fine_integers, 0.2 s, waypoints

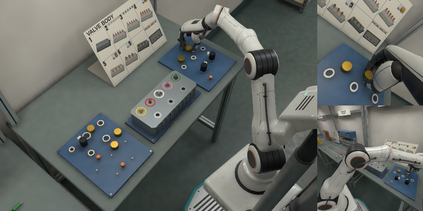R 746 -240 25, 0 0 -100, 98 20 0, 24, tips 22 42 176, 34 88 178, 9 88 177, -14 57 89, -30 56 80. Base. Camera -111 679 1224, 45 -38 -81, -64 -77 0
74600,-24016,2453,-19875,-24326,37,2403,2187,4249,17615,3368,8793,17785,861,8771,17736,-1388,5689,8942,-2988,5617,8015,0,0,0

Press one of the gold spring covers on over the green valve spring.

74645,-23955,2504,-19862,-24288,53,927,2475,7212,16591,3091,7084,17309,767,7283,17150,-1388,5689,8542,-2918,5684,7723,62,-29,2
